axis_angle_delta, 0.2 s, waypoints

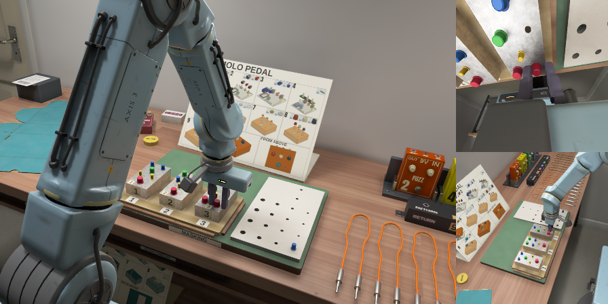R 450 -48 938, 0 0 -100, -1 -100 0, 19. Base. Camera -200 -325 1441, 82 32 -47, 39 -92 6

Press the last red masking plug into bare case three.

position: -0.1 -0.6 1.9; rotation: 0.92 -0.39 0.01 0.6
base: 0.0 0.0 0.0
